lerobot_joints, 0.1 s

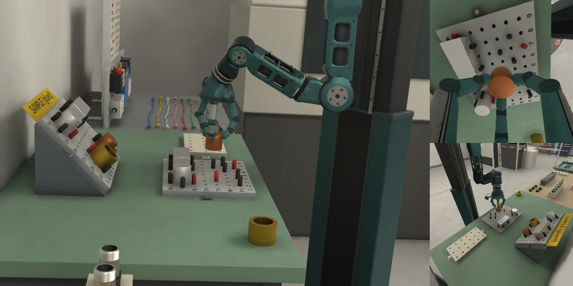R joints 44 -10 128 -23 -85 -146, 254 -227 125, 1 0 -100, -13 99 0, 39, tips 0 -28 151, 24 14 151, -24 14 151. Torso joints 811. Base. Camera 1347 939 499, -66 -71 -24, -74 67 6
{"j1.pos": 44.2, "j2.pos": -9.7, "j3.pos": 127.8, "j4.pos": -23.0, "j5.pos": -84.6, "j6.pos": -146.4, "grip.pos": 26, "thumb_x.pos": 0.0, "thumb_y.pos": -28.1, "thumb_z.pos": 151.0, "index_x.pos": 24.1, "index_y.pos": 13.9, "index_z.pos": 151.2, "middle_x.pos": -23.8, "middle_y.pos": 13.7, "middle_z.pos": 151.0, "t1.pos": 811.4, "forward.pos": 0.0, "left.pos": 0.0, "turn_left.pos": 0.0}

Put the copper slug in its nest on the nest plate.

{"j1.pos": 52.1, "j2.pos": -13.5, "j3.pos": 128.9, "j4.pos": -21.3, "j5.pos": -81.0, "j6.pos": -148.9, "grip.pos": 16, "thumb_x.pos": 0.0, "thumb_y.pos": 3.4, "thumb_z.pos": 133.8, "index_x.pos": -13.5, "index_y.pos": -7.8, "index_z.pos": 124.5, "middle_x.pos": 13.0, "middle_y.pos": -7.1, "middle_z.pos": 125.2, "t1.pos": 811.6, "forward.pos": 0.0, "left.pos": 0.0, "turn_left.pos": 0.0}
